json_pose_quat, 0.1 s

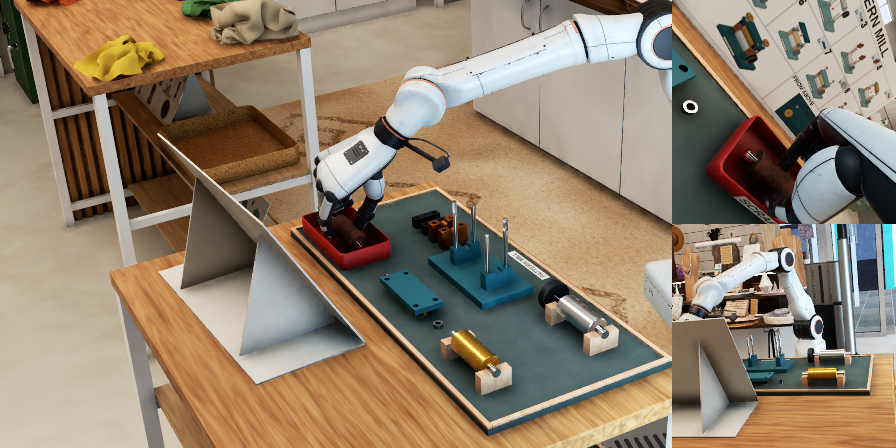R 771 -78 46, 11 -35 -93, 96 28 1, 19, tips 21 38 176, 22 92 178, 9 64 89, -14 60 80, -31 59 73. Camera 970 1722 994, -9 -88 -46, -99 14 -8
{"arm": {"position": [0.771, -0.078, 0.046], "rotation": [0.149, 0.591, 0.786, -0.108], "gripper": 0.019, "thumb": [0.021, 0.038, 0.176], "index": [0.022, 0.092, 0.178], "middle": [0.009, 0.064, 0.089], "ring": [-0.014, 0.060, 0.080], "little": [-0.031, 0.059, 0.073]}}

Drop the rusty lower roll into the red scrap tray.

{"arm": {"position": [0.771, -0.079, 0.062], "rotation": [0.147, 0.591, 0.786, -0.108], "gripper": 0.022, "thumb": [0.021, 0.035, 0.176], "index": [0.022, 0.094, 0.178], "middle": [0.009, 0.065, 0.089], "little": [-0.030, 0.059, 0.073]}}
